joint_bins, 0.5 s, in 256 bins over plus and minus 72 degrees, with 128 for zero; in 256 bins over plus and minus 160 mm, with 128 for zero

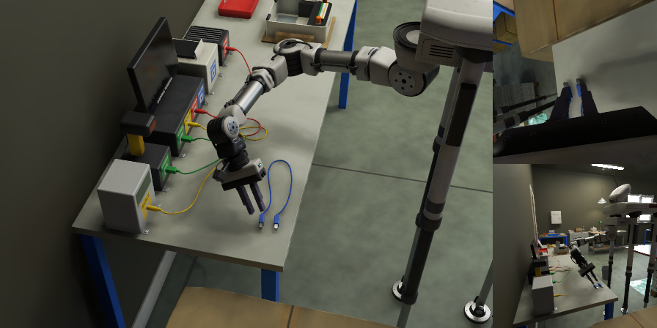R joints 18 78 -91 100 111 -76 -16, 561 350 59, -48 33 -81, 88 16 -46, 22. Torso joints 686. Base. Camera 203 1445 1314, 24 -68 -69, -95 -31 -2

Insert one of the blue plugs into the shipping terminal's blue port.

128 127 128 127 128 128 127 50 128 128 128 128
